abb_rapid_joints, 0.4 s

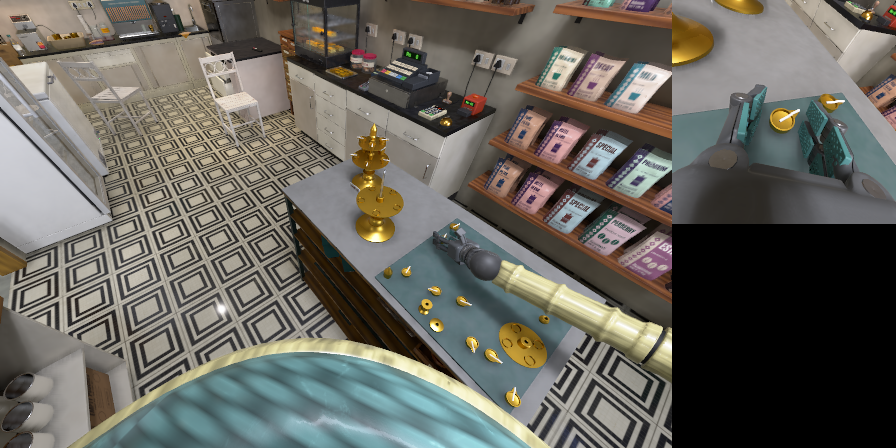R joints 63 49 87 103 8 29 71, 837 -116 902, 75 44 -50, 51 -86 0, 54. Torso joints 799. Base. Camera 123 30 1646, 62 26 -74, 39 -92 0
MoveAbsJ [63.4,48.5,87.0,103.2,7.7,28.8,70.6], vmax, fine, tool0;
g_MoveTo 54.4;
Set_torso [799.1];
Set_base [0.0,0.0,0.0];

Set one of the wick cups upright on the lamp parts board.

MoveAbsJ [69.0,49.0,83.7,105.2,15.9,30.9,68.7], vmax, fine, tool0;
Set_base [-0.1,0.0,0.0];
